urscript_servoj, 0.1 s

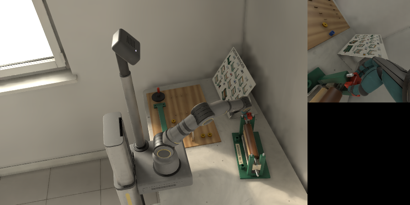R joints 9 42 35 86 11 29 -78, 559 231 930, 25 -4 -97, 20 98 1, 31, tips 12 12 105, 17 56 106, 3 56 105. Torso joints 541. Base. Camera 15 -1019 2283, 2 74 -67, 98 -13 -12
servoj([0.1519, 0.7252, 0.6181, 1.5036, 0.1847, 0.5105, -1.3555])
rq_move(156)
set_thumb([0.012, 0.012, 0.105])
set_index([0.017, 0.056, 0.106])
set_middle([0.003, 0.056, 0.105])
set_torso([0.541])
set_base([0.000, 0.000, 0.0000])

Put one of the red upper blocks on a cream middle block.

servoj([0.1583, 0.7184, 0.6217, 1.5182, 0.1874, 0.5041, -1.3573])
rq_move(202)
set_thumb([0.015, 0.041, 0.098])
set_index([0.017, 0.036, 0.099])
set_middle([0.004, 0.047, 0.102])
set_base([0.000, 0.000, 0.0001])
